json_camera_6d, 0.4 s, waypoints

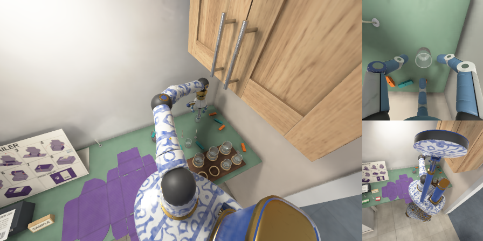R 129 -53 988, 0 65 76, 8 -76 65, 68, tips 0 -42 147, 36 21 147, -36 21 147. Base. Head -54 50. Camera 1592, 0 -64 -77
{"arm": {"position": [0.129, -0.053, 0.988], "rotation": [-0.996, -0.062, 0.057, 0.084, -0.755, 0.650], "gripper": 0.068, "thumb": [0.000, -0.042, 0.147], "index": [0.036, 0.021, 0.147], "middle": [-0.036, 0.021, 0.147]}, "base": [0.000, 0.000, 0.000], "head": [-0.942, 0.872]}

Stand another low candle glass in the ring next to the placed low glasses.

{"arm": {"position": [0.128, -0.054, 0.990], "rotation": [-0.996, -0.067, 0.058, 0.089, -0.760, 0.644], "gripper": 0.068, "thumb": [0.000, -0.042, 0.147], "index": [0.037, 0.022, 0.147], "middle": [-0.037, 0.021, 0.147]}, "base": [0.000, 0.000, 0.000], "head": [-0.942, 0.872]}
